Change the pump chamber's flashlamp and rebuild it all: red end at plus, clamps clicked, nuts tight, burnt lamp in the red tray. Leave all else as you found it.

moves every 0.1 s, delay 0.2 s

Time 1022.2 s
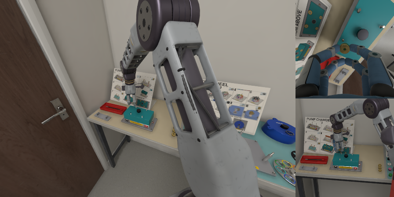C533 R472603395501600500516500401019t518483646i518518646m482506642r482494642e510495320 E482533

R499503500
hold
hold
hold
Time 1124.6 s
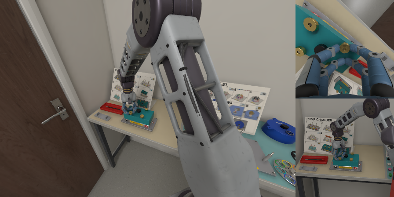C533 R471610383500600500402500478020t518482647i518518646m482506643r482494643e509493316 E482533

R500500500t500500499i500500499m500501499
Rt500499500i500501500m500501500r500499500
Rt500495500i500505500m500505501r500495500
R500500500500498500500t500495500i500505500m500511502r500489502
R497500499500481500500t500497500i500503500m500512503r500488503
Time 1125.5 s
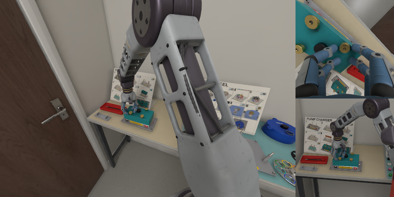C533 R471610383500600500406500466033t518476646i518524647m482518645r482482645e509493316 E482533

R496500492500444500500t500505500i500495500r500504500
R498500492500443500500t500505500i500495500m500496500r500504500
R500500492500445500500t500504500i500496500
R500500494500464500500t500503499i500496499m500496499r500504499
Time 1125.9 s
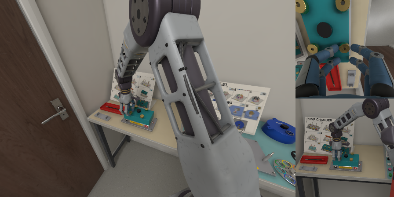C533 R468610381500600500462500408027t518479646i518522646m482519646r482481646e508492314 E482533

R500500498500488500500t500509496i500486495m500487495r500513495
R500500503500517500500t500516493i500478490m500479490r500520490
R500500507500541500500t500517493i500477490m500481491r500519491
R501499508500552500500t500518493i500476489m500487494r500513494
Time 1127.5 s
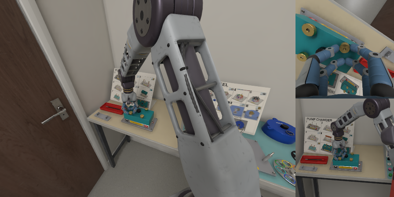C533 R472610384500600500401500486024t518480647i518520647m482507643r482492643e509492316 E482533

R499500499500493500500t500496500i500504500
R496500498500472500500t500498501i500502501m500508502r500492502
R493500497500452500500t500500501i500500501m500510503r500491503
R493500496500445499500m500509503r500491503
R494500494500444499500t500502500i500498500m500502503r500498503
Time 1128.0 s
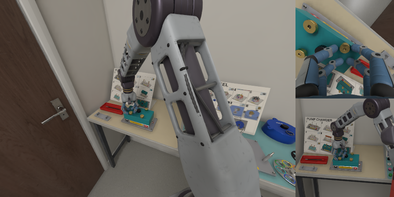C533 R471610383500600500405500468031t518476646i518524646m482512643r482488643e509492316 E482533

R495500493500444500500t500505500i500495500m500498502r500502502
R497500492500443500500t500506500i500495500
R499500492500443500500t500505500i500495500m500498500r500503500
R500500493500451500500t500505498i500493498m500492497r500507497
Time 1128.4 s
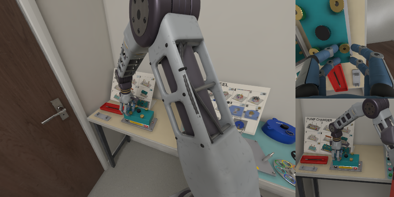C533 R468610381500600500460500408027t518479647i518522647m482518647r482481647e508492315 E482533

R500500496500473500500t500510495i500484493m500484493r500516493
R499500500500500500500t500513494i500480492m500481492r500518492
R499499504500528500500m500487494
R500499507500546500500t500513495i500481492m500490496r500510496
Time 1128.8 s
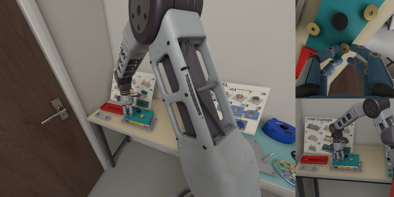C533 R468610378500600500525500403021t518482646i518518646m482510644r482490644e508491313 E482533

R501499508500553500500m500491496r500509496
R503499508500555500500i500482492
R504499507500555500500
R506499506500555500500t500512496i500483494m500493497r500507497
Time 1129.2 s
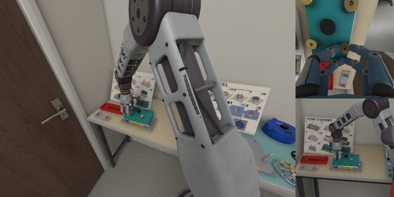C533 R468610380500600500468500405020t518482646i518518646m482506643r482494643e508492314 E482533

R507499505500555500500t500511496i500484494
R507499503500548500500t500507497i500489496m500495498r500504498
R504499502500529500500t500502499i500497499m500499499r500501499
R502499501500512500500t500499500i500500499m500501500r500499500
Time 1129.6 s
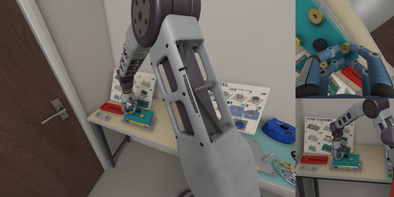C533 R471610383500600500409500459020t518482646i518518646m482506643r482494643e509493316 E482533

Ri500501500
Rt500499500m500501500
R500500500500500500500r500499500
Rt500496500i500503500m500503500r500497500
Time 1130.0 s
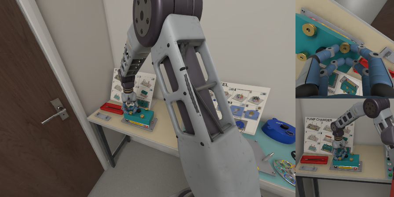C533 R472610384500600500401500485023t518481646i518520646m482507643r482493643e509492316 E482533

Ri500504499m500504500r500496500
R498500499500487500500t500498500
R495500498500465500500i500501500m500508502r500492502
R493500496500450500500m500510503r500490503
R493501495500445499500m500509503r500491503
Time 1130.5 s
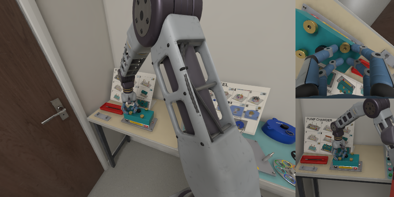C533 R471610383500600500404500471031t518477647i518524646m482511643r482489643e509492316 E482533

R494500494500443499500t500503500i500498501m500500502r500500502
R495500492500443500500t500505500i500496500
R497500491500444500500t500505500i500495500
R499500492500444500500t500504500i500495500
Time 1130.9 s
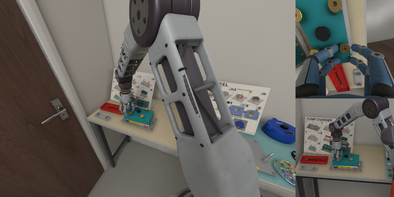C533 R469610381500600500457500410028t518479647i518523647m482519647r482481647e508492315 E482533

R500500494500457500500t500502499i500497499m500496499r500503499
R500500497500480500500t500508497i500489496m500488495r500512495
R500500501500508500500t500514494i500480491m500480491r500520491
R500500505500535500500t500516493i500477490m500480490r500520490
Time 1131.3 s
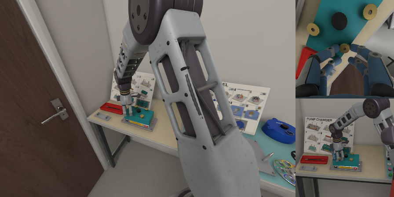C533 R468610378500600500524500403022t518481647i518519647m482515646r482485646e508491313 E482533

R501499508500550500500t500517493i500477490r500514493
R502499508500554500500i500479491m500487494r500513494
R504499507500554500500t501516494m500488495r500512495
R505499507500555500500t501515494i500480492m500489495r500511495
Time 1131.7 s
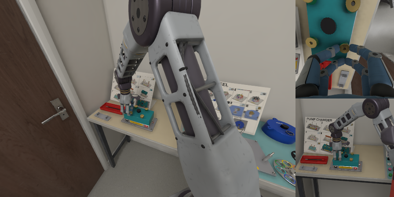C533 R468610380500600500472500404019t518482646i518518646m482505642r482494642e508492314 E482533

R506499505500555500500i500481492r500510495
R508500504500555500500t500512495i500483493m500492496r500508496
R507500502500543500500t500506498i500491497m500496498r500504498
R504499501500523500500t499500500i500499500m500499500r500501500
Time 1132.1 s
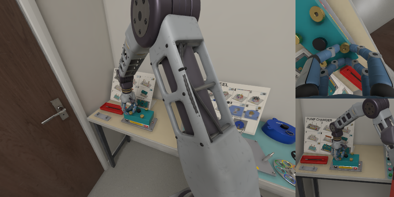C533 R470610383500600500411500455019t519483646i518518646m482505643r482494643e509493316 E482533

R501499500500509500500t500499500i500501500m500501500r500499500
hold
Rt501499500m500501500
Ri500501500r500499500
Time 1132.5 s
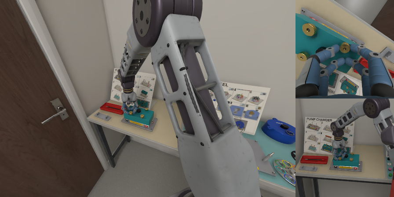C533 R472610383500600500401500486023t518481647i518520647m482507644r482493643e509492316 E482533

Rt500495499i500504499m500505500r500495500
R500500500500499500500t500495500i500505500m500511502r500489502
R498500499500483500500t500497500i500503500m500512502r500488502
R494500498500460500500m500510502r500490502
R492500496500447500500t500501500i500499500m500506501
R493501495500445500500t500500501i500500501m500502501r500498501
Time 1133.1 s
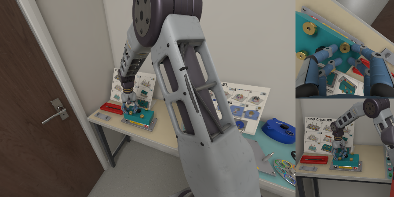C533 R472610383500600500402500482032t519476646i518524646m482514645r482486644e509492316 E482533

R495500493500444500500t500503500i500497500m500497501r500502501
R496500492500443499500t500505500i500496500
R498500492500444499500t500506500i500495500m500496500r500504501
R499500492500445500500t500505500i500495500m500497500r500504500
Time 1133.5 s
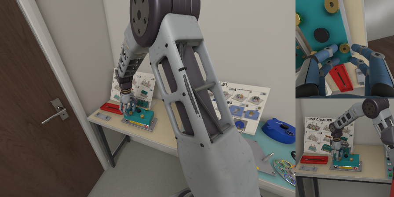C533 R469610381500600500451500413031t519477647i518523647m482521646r482479646e508492315 E482533

R500500494500461500500t500499500i500496500
R500500498500485500500t500506498i500493498m500493498r500507498
R500500503500514500500t500513495i500485494m500484494r500515494
R500499506500539500500t500519492i500477489m500477489r500522489
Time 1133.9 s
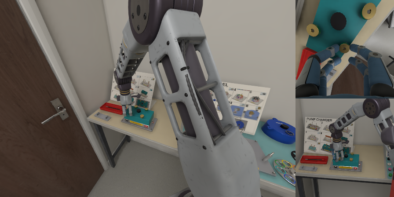C533 R468610378500600500523500403023t519481647i518519647m482517647r482483647e508491313 E482533

R501500508500552500500t500516493i500478490m500484492r500515492
R503500508500555501500t500516494i500479492m500490496r500510496
R504499507500554501500t500514495i500481493m500492497r500508497
R505499506500554500500i500482493m500493497r500507497
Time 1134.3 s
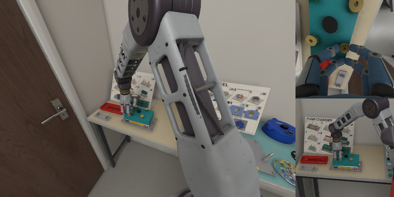C533 R468611380500600500478500403019t519483646i518518646m482505642r482494642e508492314 E482533

R506500505500555500500t500512496i500484494m500494498r500505498
R507500504500554500500t500510497i500487496m500497499r500503499
R506499502499540500500t500504498i500494498m500498499r500501499
R503500501500520500500t500500499i500499500m500500499r500501500
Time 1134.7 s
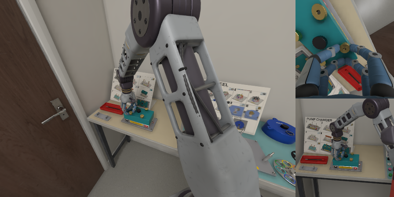C533 R470610383500600500414500450020t518483647i518518646m482505643r482494643e509493316 E482533

R501500500500507500500i500500499r500500499
Rt500499500i500501500m500501500
Rm500501500r500499500
Rt500498500i500501500m500502500r500498500
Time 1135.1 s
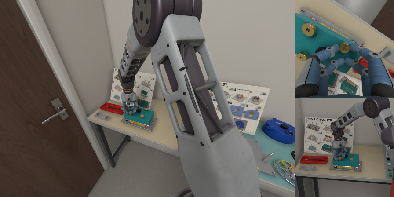C533 R472610383500600500401500486023t518481647i518519647m482507643r482493643e509493316 E482533

Rt500495500i500505500m500507501r500493501
R500500500500498500500m500512502r500489502
R497500499500481500500t500498500i500503500m500512503r500489503
R494500497500459500500i500500499r500492503
R493500496500446500500t500501500i500499500m500505502r500495502
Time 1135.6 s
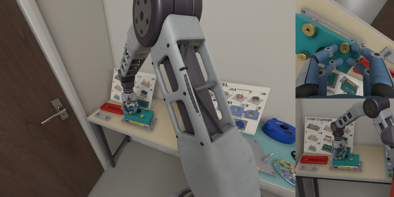C533 R472610383500600500401500485031t518476647i518524647m482513644r482486644e509493316 E482533

R493500495500444500500t500501500m500501501r500499501
R494500493500444500500t500505500i500496500m500496500r500504500
R496500492500444500500t500505500i500495500m500495500r500505500
R498500492500443500500t500505500i500495500
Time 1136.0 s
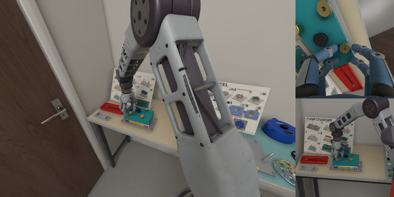C533 R469610382500600500428500431031t518477647i518524646m482521646r482479646e508493315 E482533

R500500492500445500500t500501500i500495500
R500500494500464500500t500504499i500496499m500496499r500504499
R500500498500488500500t500510496i500487495m500487495r500513495
R500500503500517500500t500517492i500479490m500479490r500521490
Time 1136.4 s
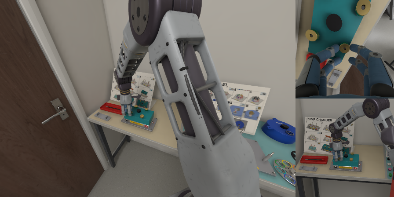C533 R468610378500600500514500401023t518481647i518519647m482517647r482483647e508491313 E482533

R500499507500541500500t500518492i500478489m500481490r500519490
R501499508500552500500t500518493i500478490m500487494r500513494
R503499508500554500500i500477490
R504499507500555500500
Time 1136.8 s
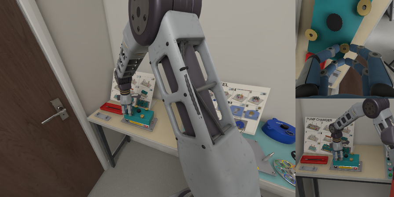C533 R468610379500600500496500400019t518483646i518518646m482506642r482494642e508492314 E482533

R505499506500555500500t500516494i500478491m500489495r500511495
R506499505500554500500t500514494i500481492m500491496r500509496
R507499504500553500500t500512495i500485494m500493497r500506497
R506499502500538500500t500505498i500493498m500497499r500503499
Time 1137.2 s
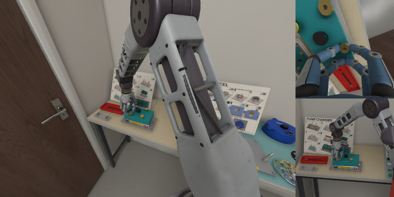C533 R470610382500600500424500435019t518483646i518518646m482506642r482494642e508493315 E482533

R503499501500518500500t501500500i500499500m500500499r500501500
R501500500500506500500t500499500i500500499m500501500r500500499
R500500500i500500499r500499500
Rt500499500i500500499m500501500
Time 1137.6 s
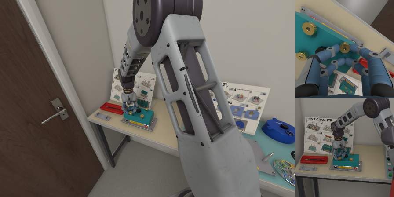C533 R472610383500600500401500484021t518482647i518519646m482507643r482494643e509492316 E482533

Rt500498500i500502500m500502500r500498500
Rt500495499i500505500m500507501r500493501
R499500499500495500500m500511502r500488502
R496500498500474500500t500499500i500503501m500511503r500488503
R493500497500454500500i500500501m500508502
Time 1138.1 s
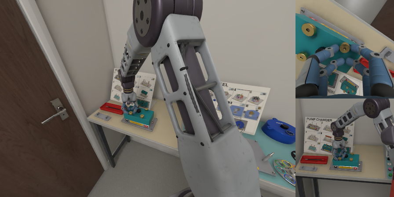C533 R472610384500600500401500486027t518478647i518522646m482510643r482491643e509492316 E482533

R493500496500445499500m500505502r500495502
R494500494500444499500i500498500m500500501r500500501
R495500493500444500500t500504500i500495500m500496501r500504501
R497500492500444500500t500505500i500494500m500495500r500505500
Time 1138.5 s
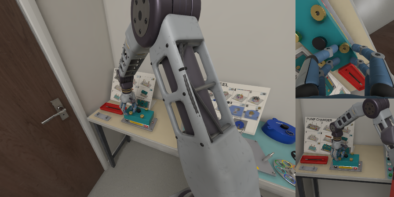C533 R470610382500600500425500434031t518477647i518524647m482521646r482479646e508493315 E482533

R499500492500444500500t500505500m500496500r500504500
R500500492500449500500t500501499i500497499m500497499r500503499
R500500495500470500500t500507497i500490496m500490496r500510496
R499500500500496500500t500514495i500481492m500481492r500519492
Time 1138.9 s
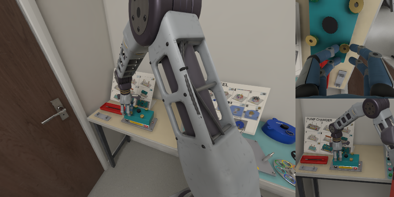C533 R468610379500600500499500400023t518481647i518519647m482517647r482483647e508492314 E482533

R500500504500525500500t500517493i500477490m500479490r500521490
R500499507500545500500m500486493r500514493
R501499508500553500500t500515494i500480492m500490496r500510496
R503499508500555500500t501509497i500488496m500497500r500503500
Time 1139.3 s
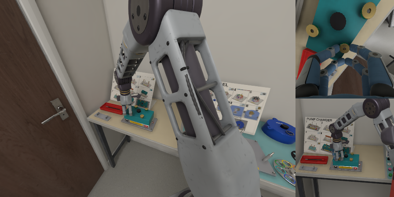C533 R468611379500600500509500400020t518482646i518517646m482506642r482494642e508491313 E482533

R505499507500555500500t501511497i500485495m500495499r500505499
R506500506500555500500t500512496i500483494m500493497r500507497
R507500505500555500500
R507500503500550500500t500508497i500488496m500495498r500505498
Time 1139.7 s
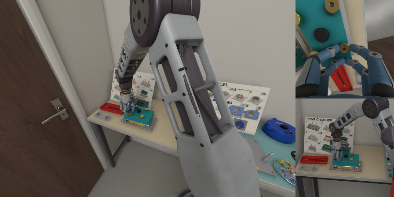C533 R469610382500600500434500425020t518482646i518518646m482506643r482494643e508492315 E482533

R505500501500531500500t500502499i500496499m500499499r500501499
R502500500500513500500t501500500i500501500m500501500r500499500
R500500500500504500500t500499500
Rt500499500i500501500m500501500r500499500
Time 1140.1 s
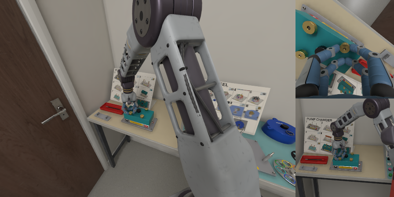C533 R472610383500600500402500479020t518482647i518518647m482506643r482494643e509493316 E482533

R500500500t500499500m500501500r500499500
Rt500497500i500503500m500503500r500497500
Rt500495500i500505500m500510502r500490502
R498500500500489500500t500496500i500504500m500512502r500488502
R495500498500466500500t500499500i500501500m500511502r500489502
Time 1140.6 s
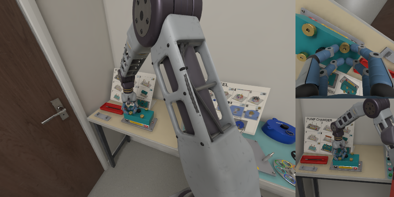C533 R472610383500600500401500486027t518479647i518521647m482509644r482491644e509492316 E482533

R493500496500449500500t500505500i500495500m500501502r500499502
R493500495500443500500t500506500
R494500494500442500500t500506500i500494500
R495500492500441499500t500503499i500496499m500497499r500503499
